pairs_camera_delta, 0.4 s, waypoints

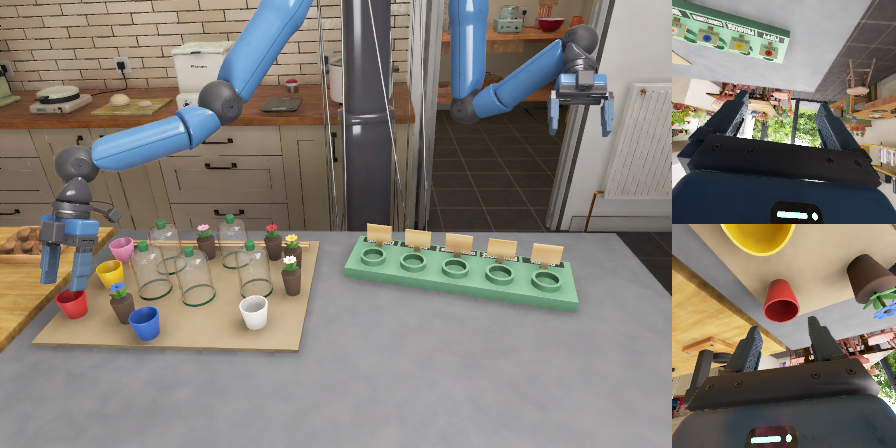R -523 109 868, -13 99 3, 94 13 -30, 65. L 525 -206 974, -15 95 -29, 97 9 -23, 94. Base. Camera 1487, -4 -87 -50

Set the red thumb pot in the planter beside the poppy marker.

R: position x=+0 y=+29 z=+15 | base forward=+0 left=+0 turn_left=+0.0
